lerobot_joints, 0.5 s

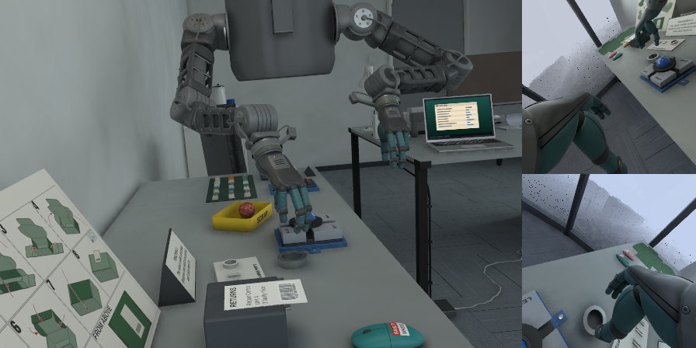R joints 45 9 -41 59 28 -56 9, 695 -72 89, 0 0 -100, 93 36 0, 58, tips 15 10 125, 24 83 125, 6 83 125, -10 40 66. L joints 7 61 -39 136 16 -73 62, 400 225 132, 1 0 -100, -100 -1 -1, 88, tips 15 5 124, 24 -98 125, 6 -99 125, -10 -40 66. Torso joints 434. Base. Camera 1637 -166 391, -98 4 -21, 6 100 -8
{"right_j1.pos": 45.2, "right_j2.pos": 8.7, "right_j3.pos": -41.1, "right_j4.pos": 58.9, "right_j5.pos": 27.9, "right_j6.pos": -55.8, "right_j7.pos": 9.0, "right_grip.pos": 61, "right_thumb_x.pos": 15.0, "right_thumb_y.pos": 10.2, "right_thumb_z.pos": 124.6, "right_index_x.pos": 23.5, "right_index_y.pos": 83.4, "right_index_z.pos": 125.3, "right_middle_x.pos": 6.4, "right_middle_y.pos": 83.2, "right_middle_z.pos": 125.2, "right_ring_x.pos": -10.1, "right_ring_y.pos": 40.0, "right_ring_z.pos": 65.7, "left_j1.pos": 7.0, "left_j2.pos": 60.9, "left_j3.pos": -39.4, "left_j4.pos": 135.8, "left_j5.pos": 15.8, "left_j6.pos": -72.7, "left_j7.pos": 62.5, "left_grip.pos": 92, "left_thumb_x.pos": 14.5, "left_thumb_y.pos": 4.9, "left_thumb_z.pos": 124.4, "left_index_x.pos": 24.0, "left_index_y.pos": -98.4, "left_index_z.pos": 125.2, "left_middle_x.pos": 6.4, "left_middle_y.pos": -98.7, "left_middle_z.pos": 125.5, "left_ring_x.pos": -9.8, "left_ring_y.pos": -40.4, "left_ring_z.pos": 65.8, "t1.pos": 434.3, "forward.pos": 0.0, "left.pos": 0.0, "turn_left.pos": 0.0}

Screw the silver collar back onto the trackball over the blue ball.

{"right_j1.pos": 46.0, "right_j2.pos": 5.1, "right_j3.pos": -41.1, "right_j4.pos": 46.7, "right_j5.pos": 28.7, "right_j6.pos": -46.9, "right_j7.pos": 4.8, "right_grip.pos": 60, "right_thumb_x.pos": 14.9, "right_thumb_y.pos": 9.8, "right_thumb_z.pos": 124.6, "right_index_x.pos": 23.5, "right_index_y.pos": 83.5, "right_index_z.pos": 125.3, "right_middle_x.pos": 6.4, "right_middle_y.pos": 83.5, "right_middle_z.pos": 125.2, "right_ring_x.pos": -10.1, "right_ring_y.pos": 40.0, "right_ring_z.pos": 65.8, "left_j1.pos": 7.0, "left_j2.pos": 60.9, "left_j3.pos": -39.4, "left_j4.pos": 135.8, "left_j5.pos": 15.9, "left_j6.pos": -72.6, "left_j7.pos": 62.5, "left_grip.pos": 92, "left_thumb_x.pos": 14.6, "left_thumb_y.pos": 4.8, "left_thumb_z.pos": 124.4, "left_index_x.pos": 23.9, "left_index_y.pos": -99.1, "left_index_z.pos": 125.2, "left_middle_x.pos": 6.3, "left_middle_y.pos": -99.7, "left_middle_z.pos": 125.4, "left_ring_x.pos": -9.8, "left_ring_y.pos": -40.4, "left_ring_z.pos": 65.9, "t1.pos": 434.3, "forward.pos": 0.0, "left.pos": 0.0, "turn_left.pos": 0.0}
